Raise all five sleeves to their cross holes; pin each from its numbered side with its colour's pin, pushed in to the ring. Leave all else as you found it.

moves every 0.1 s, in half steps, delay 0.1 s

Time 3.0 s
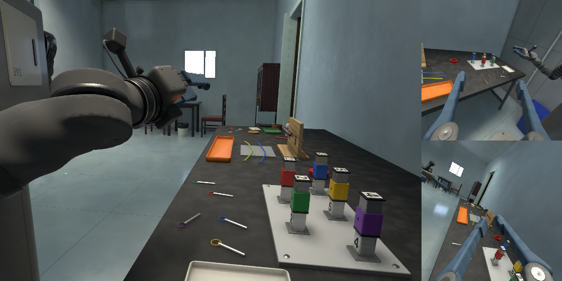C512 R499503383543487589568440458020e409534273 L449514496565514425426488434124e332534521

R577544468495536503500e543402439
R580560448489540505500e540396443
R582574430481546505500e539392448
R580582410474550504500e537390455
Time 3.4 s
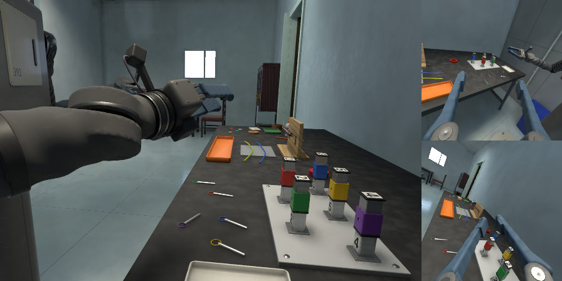C512 R512511378561491579559439447020e416517264 L449514496565514425426488434124e332534521

R576588392468552505500e536386459
R569588373462552505500e533386466
R560582359458552504500e529390473
R549574349455552502500e524396480
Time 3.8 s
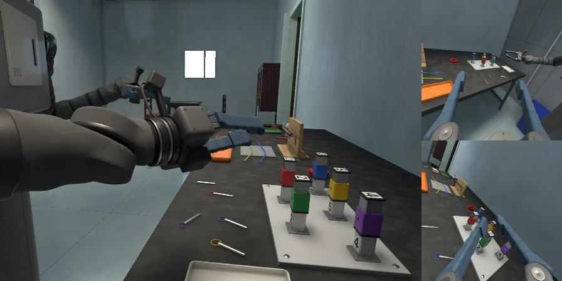C512 R525525359581506558545430444020e421499258 L449514496565514425426488433124e332534521

R538562343455550500500e522402487
R529548341452546499500
R518534348454542498500
R511522360456538498500
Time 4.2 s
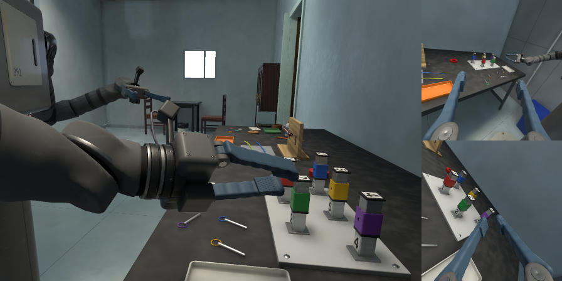C512 R531536333594517530530416455020e425483256 L449514496565514425426488433124e332534521

R504514374461534499500
R501504391467528497500
R498500412473522498500
R499498434479516499500
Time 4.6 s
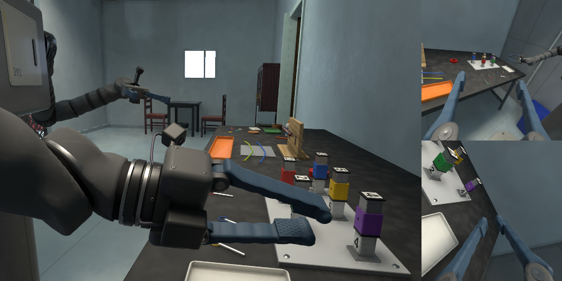C512 R532538311598520508522407470020e426473256 L449514496565514425426488433124e332534521

R499498459485512499500e498490499
R499500480e496502499
Re496506499
hold
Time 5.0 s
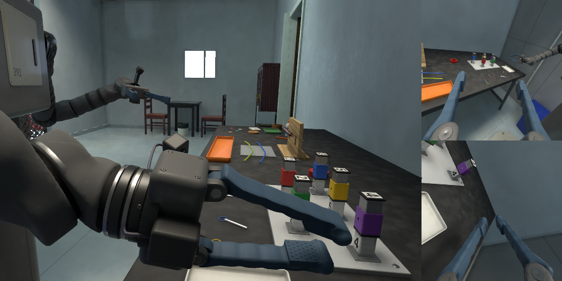C512 R532538304598520500519405476020e426471256 L449514496565514425426488433124e332534521

hold
R498504517507504503500
R496508534512510506500
R493512551518514506500
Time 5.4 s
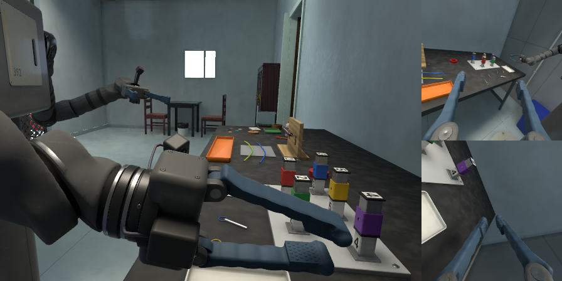C512 R532538306598521499520405474020e426475256 L449514496565514425426488434124e332534521

R491516560520518508500
R490520574525522509500
R488522583527524510500
R493516565522516507500e512614534
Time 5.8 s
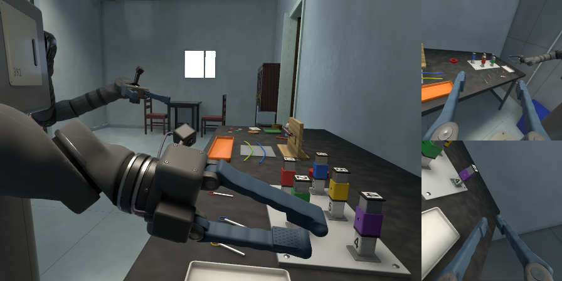C512 R530541316596526491520411460020e424499258 L449514496565514425426488434124e332534521

R494508538e521538520
R498502511504502501500e525482502
Re524468498
Re522466497
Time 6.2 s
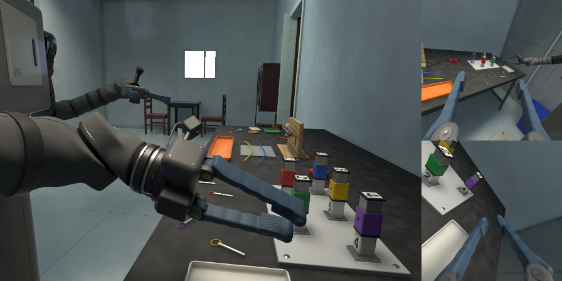C512 R529542323595529488520414453020e428502261 L449514496565514425426488434124e332534521

Re520470497
R500504508502502501500e522488505 L503502495500500500460
R494510538513512505500 L512512483501500504460
R490520572525520511500 L523522466501500506460
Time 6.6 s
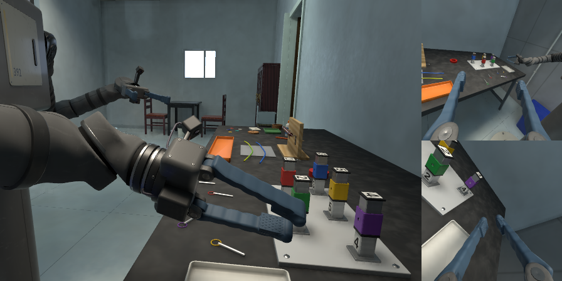C512 R529543323595530487520415452020e431500262 L450515495565514425426488434124e332534521

R487524595532526513500 L533534449502500510500
R487526602534528513500 L542542435503500512460
R487526602534528513500 L551550420502500516460
R487528602534530513500 L559556410502500518460
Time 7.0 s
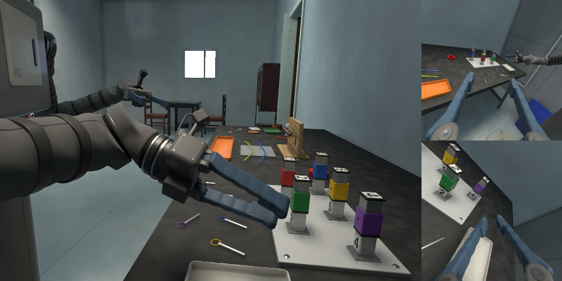C512 R527547339590539480517427434020e438523277 L456520486564518425427485434084e337535522

R485528602534530515500 L564562403503500520460
R485528604534528515500 L565564401505500519460e574518510
R485526604534528513500 L567564400505500519460e582524501
R485526602534528513500 L567564400505500519460e590530491
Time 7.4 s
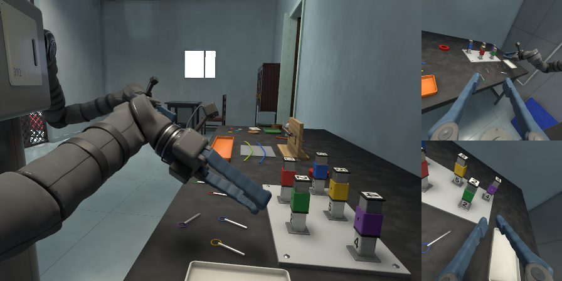C512 R525552356582552474510443418020e442544302 L467531470561527425429477434037e349538524

R485528602534530513500 L567564400505498519469e594532482
R485528602534528513500 L565564401505498519500e597536474
R485528604534528513500 L565564401505500519500e600536462
R485526604534528513500 L567564400505500521500
